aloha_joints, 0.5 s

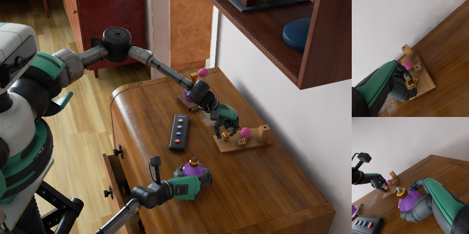R joints 40 11 -59 90 17 -28 94, 510 202 42, 2 92 -39, 100 -1 2, 65, tips 15 7 124, 23 86 125, 7 88 125, -10 43 56, -22 42 51. L joints 100 65 -107 91 57 -58 67, 588 406 37, 0 0 -100, -88 -48 0, 17, tips 15 -24 124, 15 -69 125, 6 -43 74, -10 -40 66, -21 -39 60. Torso joints 265. Base. Camera 649 -733 1020, -16 76 -63, 98 21 0
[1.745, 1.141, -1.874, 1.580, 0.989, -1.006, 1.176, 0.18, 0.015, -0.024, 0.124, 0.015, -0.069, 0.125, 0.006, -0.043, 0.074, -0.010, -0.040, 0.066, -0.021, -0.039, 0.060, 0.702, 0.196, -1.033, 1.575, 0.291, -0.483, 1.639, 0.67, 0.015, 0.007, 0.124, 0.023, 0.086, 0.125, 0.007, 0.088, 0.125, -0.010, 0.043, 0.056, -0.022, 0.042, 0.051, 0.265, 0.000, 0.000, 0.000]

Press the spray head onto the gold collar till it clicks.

[1.743, 1.141, -1.875, 1.578, 0.987, -1.003, 1.176, 0.09, 0.015, -0.029, 0.124, 0.015, -0.064, 0.125, 0.006, -0.043, 0.075, -0.010, -0.040, 0.066, -0.021, -0.039, 0.060, 0.701, 0.196, -1.033, 1.574, 0.289, -0.482, 1.638, 0.52, 0.017, 0.041, 0.119, 0.021, 0.069, 0.123, 0.007, 0.072, 0.122, -0.010, 0.043, 0.056, -0.022, 0.042, 0.051, 0.265, 0.000, 0.000, 0.000]
